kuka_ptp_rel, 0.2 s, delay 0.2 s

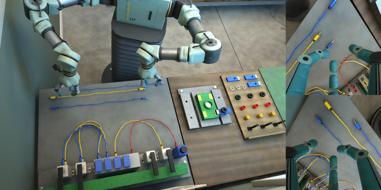R joints 106 45 -110 99 114 -92 -44, 548 -285 139, 21 -10 -97, -54 82 -20, 39, tips 0 -47 147, 15 9 147, -15 9 147. L joints 107 22 -106 118 125 -104 37, 420 107 138, 13 20 -97, -3 98 20, 38, tips 0 47 147, 15 -9 147, -14 -8 147. Torso joints 370. Base. Camera 981 18 1134, -44 6 -90, -13 98 13

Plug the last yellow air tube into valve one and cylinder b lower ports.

R: PTP_REL {A1 0.24, A2 0.28, A3 -0.06, A4 0.62, A5 -0.07, A6 -0.04, A7 0.35}
R: GRIP(38.6)
L: PTP_REL {A1 0.24, A2 -0.04, A3 -0.04, A4 0.49, A5 0.04, A6 0.08, A7 0.46}
L: GRIP(38.7)
SET_base({forward 0.9, left -0.1, turn_left 0.00})
